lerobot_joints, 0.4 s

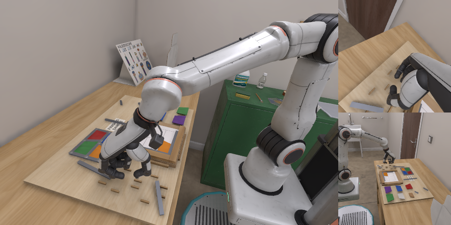R joints -27 4 111 -21 50 7, 526 240 56, -23 -5 -97, 95 20 -24, 12, tips 24 44 155, 24 92 157, 9 62 105, -14 57 94, -31 55 85. Torso joints 401. Base. Camera 391 541 484, 13 -85 -51, -97 -22 12
{"j1.pos": -26.8, "j2.pos": 4.0, "j3.pos": 111.2, "j4.pos": -21.4, "j5.pos": 49.5, "j6.pos": 7.0, "grip.pos": 9, "thumb_x.pos": 23.9, "thumb_y.pos": 43.6, "thumb_z.pos": 154.7, "index_x.pos": 24.3, "index_y.pos": 92.2, "index_z.pos": 156.6, "middle_x.pos": 8.9, "middle_y.pos": 61.7, "middle_z.pos": 105.5, "ring_x.pos": -14.2, "ring_y.pos": 56.6, "ring_z.pos": 94.0, "little_x.pos": -30.5, "little_y.pos": 55.2, "little_z.pos": 84.8, "t1.pos": 400.9, "forward.pos": 0.0, "left.pos": 0.0, "turn_left.pos": 0.0}

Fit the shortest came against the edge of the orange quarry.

{"j1.pos": -25.9, "j2.pos": 2.5, "j3.pos": 113.3, "j4.pos": -31.7, "j5.pos": 50.9, "j6.pos": 29.3, "grip.pos": 7, "thumb_x.pos": 24.4, "thumb_y.pos": 44.4, "thumb_z.pos": 155.5, "index_x.pos": 25.6, "index_y.pos": 85.9, "index_z.pos": 156.7, "middle_x.pos": 8.9, "middle_y.pos": 61.6, "middle_z.pos": 106.1, "ring_x.pos": -14.2, "ring_y.pos": 57.6, "ring_z.pos": 94.0, "little_x.pos": -29.8, "little_y.pos": 55.4, "little_z.pos": 84.2, "t1.pos": 400.9, "forward.pos": -0.1, "left.pos": 0.1, "turn_left.pos": 0.0}
